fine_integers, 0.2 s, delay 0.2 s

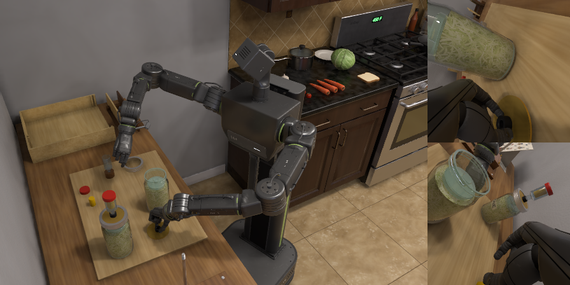R 522 -299 1083, 24 -22 -95, 68 73 0, 12, tips 13 22 105, 13 56 105, 6 37 62, -8 34 55, -18 33 50. L 572 -61 931, 35 -10 -93, 27 96 0, 8, tips 13 -25 104, 13 -54 105, 5 -37 60, -9 -34 53, -18 -33 48. Camera 1142 681 2004, -61 -52 -60, -65 76 1
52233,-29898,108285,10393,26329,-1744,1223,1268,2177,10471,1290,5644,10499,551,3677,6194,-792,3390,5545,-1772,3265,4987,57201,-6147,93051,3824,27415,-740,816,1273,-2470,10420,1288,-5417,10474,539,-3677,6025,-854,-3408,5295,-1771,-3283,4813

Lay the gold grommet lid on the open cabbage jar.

52219,-29880,108303,10391,26326,-1738,1240,1281,2166,10473,1278,5552,10487,548,3686,6213,-793,3394,5559,-1733,3261,4932,57368,-6422,96334,3790,27407,-746,0,1269,-2957,10328,1281,-4997,10376,541,-3678,5665,-854,-3408,5095,-1729,-3286,4509
